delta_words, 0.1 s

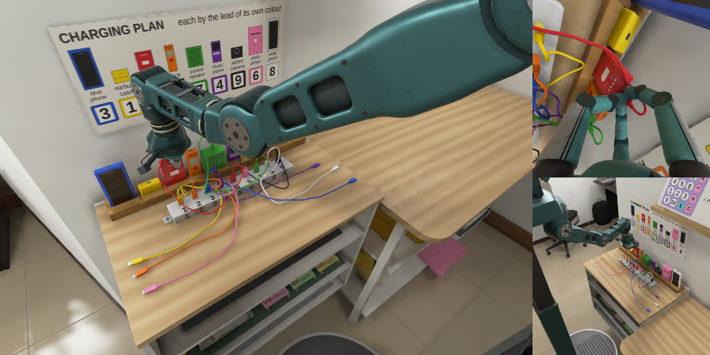R -256 471 608, -29 81 50, -48 -58 66, 1, tips 0 1 144, 12 7 151, -10 6 151. Base. Camera 592, 1 67 74, 100 -1 0

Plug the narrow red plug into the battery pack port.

R down 10 away 1 tipnear 1 tipright 1 open 17t500508494i470483477m530483476
